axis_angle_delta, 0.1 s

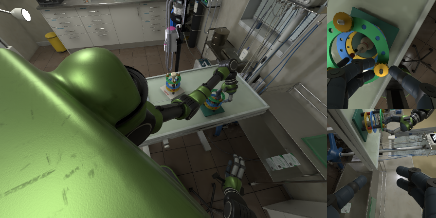R 408 -72 197, 90 40 -17, 16 7 99, 49, tips 0 -34 145, 12 33 146, -12 33 146. L 702 206 169, 0 0 -100, -7 -100 0, 23, tips 0 21 146, 12 -19 146, -12 -18 147. Base. Head 52 57. Camera 77 55 812, 34 43 -84, 79 -62 0

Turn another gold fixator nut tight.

right position: 0.0 0.0 0.0; thumb: 0.0 0.0 0.0; index: 0.0 0.0 0.0; middle: 0.0 0.0 0.0
left position: 0.0 0.0 -0.1; rotation: 0.00 0.00 1.00 29.2; gripper: 3.3; thumb: 0.0 0.5 0.0; index: 0.0 -0.5 0.0; middle: 0.0 -0.7 0.0
base: 0.0 0.0 0.0
